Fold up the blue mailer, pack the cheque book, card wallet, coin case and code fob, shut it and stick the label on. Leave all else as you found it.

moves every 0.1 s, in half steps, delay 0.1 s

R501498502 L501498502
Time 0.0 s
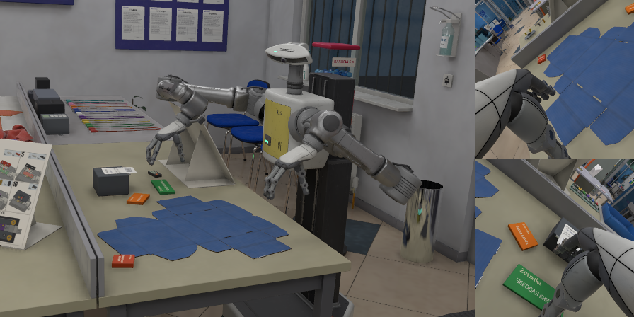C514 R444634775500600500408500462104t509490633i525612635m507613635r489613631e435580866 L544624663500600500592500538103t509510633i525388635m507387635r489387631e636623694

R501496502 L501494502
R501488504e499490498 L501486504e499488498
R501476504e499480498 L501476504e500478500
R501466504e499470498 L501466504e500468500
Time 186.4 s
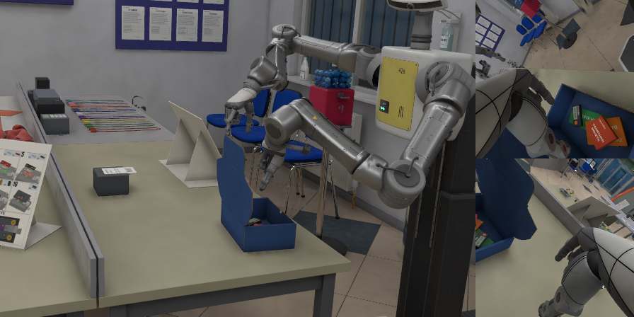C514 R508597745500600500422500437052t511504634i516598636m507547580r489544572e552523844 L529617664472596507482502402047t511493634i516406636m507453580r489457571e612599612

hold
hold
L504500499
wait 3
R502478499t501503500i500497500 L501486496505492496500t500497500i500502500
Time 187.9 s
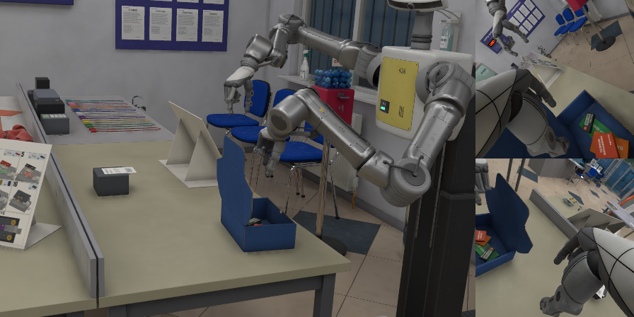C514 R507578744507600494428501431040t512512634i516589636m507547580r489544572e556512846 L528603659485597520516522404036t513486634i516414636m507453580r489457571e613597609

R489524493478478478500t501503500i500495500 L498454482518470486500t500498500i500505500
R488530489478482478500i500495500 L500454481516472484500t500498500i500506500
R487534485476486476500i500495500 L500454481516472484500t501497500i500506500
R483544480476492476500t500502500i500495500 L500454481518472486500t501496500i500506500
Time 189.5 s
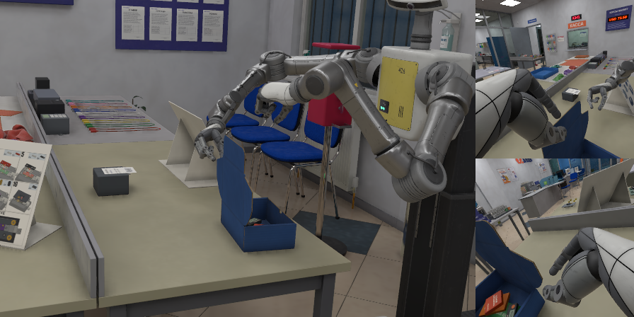C514 R490615722540561431414498449010t515529634i517564636m507547580r489544572e542548830 L527565644491580560590532471008t515471634i518440636m507453580r489457571e619591600

R501504497499504498500t501505500i500494500 L501466479518472484500t501496500
R504496499500502500500t501505500i500495499 L501478477518472484500t500496500
Rt501505500 L499496471518474484500t501496501i500501500
Rt501505500 L497530463517480486500t501496501
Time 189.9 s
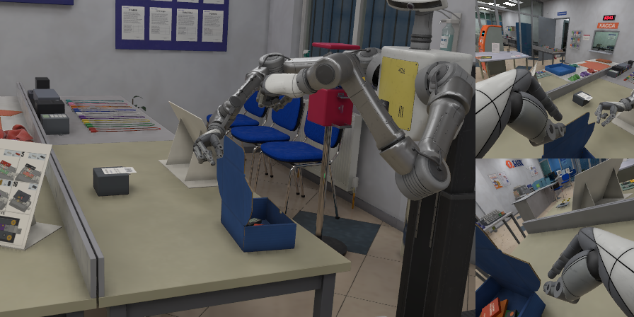C514 R488618719537557427411500455000t516536634i518556636m507547580r489544572e541550829 L526556639486571569598521498000t516465634i518445636m507453580r489457571e621589598

Rt501505500 L495566458513484487500t501495500e524538515
Rt501506500 L493590460511492490500t501494500
Rt501507500 L492602463508498493500t501494499
L492604463506500494500t501494500
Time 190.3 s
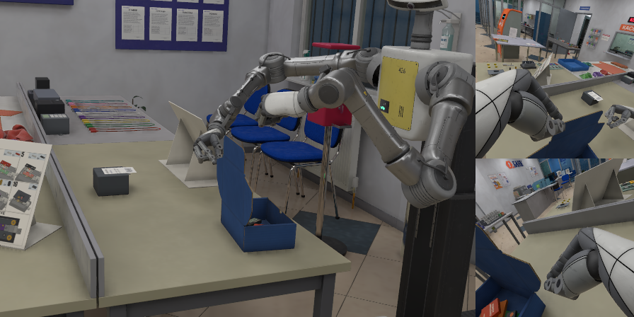C514 R488618719537558427411500455000t517539635i518552635m507547580r489544572e541549829 L524569631485565575599511511000t517460635i518446635m507453580r489457571e626596600

R503498501t501503499i500501501 L494604462504500494500t500496498i500503499
Ri500502501 L494606462504500494500t500495498i500505498m500500497r500500497
Ri500501500 L494606462506500494500t500496498i500503499
Rt501507498i501495498m500500498r500500498 L493604465507500496500
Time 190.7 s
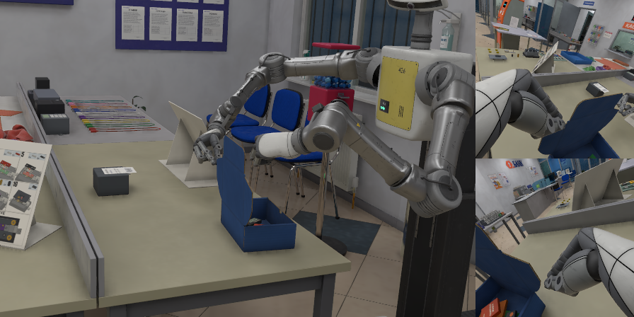C514 R488618719537558427411500455000t517541635i518555636m507547580r489544572e541549829 L523592622488562578599505511000t517459635i518446635m507453579r489456571e631602604

Rt502522492i503479491m500500497r500500497 L493602465505498496500
Rt503527489i505474488m500500496r500500497 L496586468504498494500
Rt502518493i503483493m500500497r500500497 L496566476t501496499
Rt501507497i500493497m500500497r500500497 L498534488499500498500
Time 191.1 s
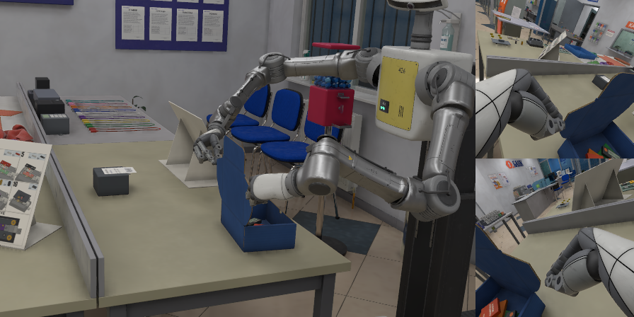C514 R488618719537558427411500455000t517544634i520554635m507547577r489544569e541549829 L521614615490557581599501512000t517459635i518447635m507453577r489457568e632606607

Rt501503498i501498499m500500497r500500497
Rt501503498i501498499m500500497r500500497 L503498501
Ri501498499m500500497r500501498
Rt501503499m500500499
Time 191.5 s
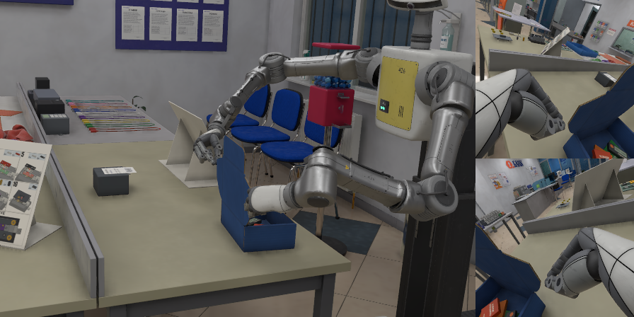C514 R488618719537558427411500455000t517543634i518555635m507547574r489544566e541549829 L520618613491557581599500511000t517459635i518447635m507453577r489457568e631606607

Li501501500
Rm500500501 Lt501496499
Rr500500501
R505498496m500500501 L501496508t501495498i500503499m500500499r500499499
R510498480 L496496527i500503499m500500498r500499498
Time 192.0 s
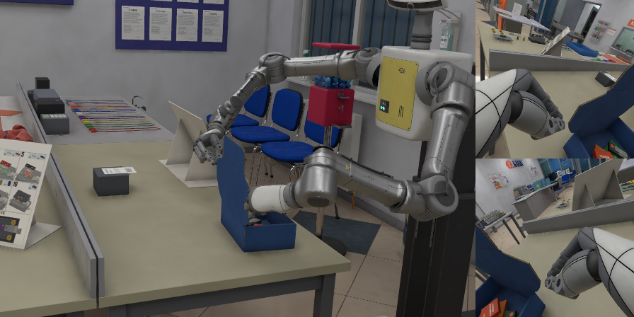C514 R488618719537558427411500455000t517542634i519555635m507547573r489545565e541550829 L520619613491558581599500512000t517459635i519446635m507453577r489456568e631606607

R512498467 L491498538m500500498r500499498
R511496469 L493498532t501496499m500500498r500500498
R508496479 L497498522
R507496483 L498498520
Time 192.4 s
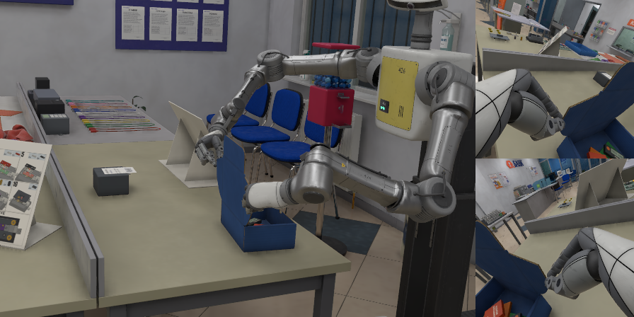C514 R490618714537558427411500455000t517542634i519555635m507547573r489544565e539547825 L519618619491558581599500512000t517458634i519445635m507453575r489455566e630608609

R511498488 L499498517
R518498496 L511498513
R524500503 L521500514t501496499
R527500506t501506498i501492497m500500501r500500501 L525500513i501502499
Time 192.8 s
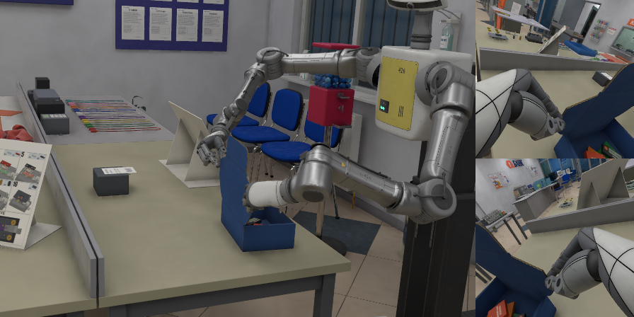C514 R492618711537558427411500455000t517543634i519554635m507547573r489544565e538545823 L519619622491558581599500512000t517459634i519446635m507453574r489456565e631609610

R531502505t501507498i501491497m500500502 L525502513i501505498
R530502503r500500502 L524500515e514514510
R531500498m500500502 L525500519t501497498
R534500495 L524500524i501504498
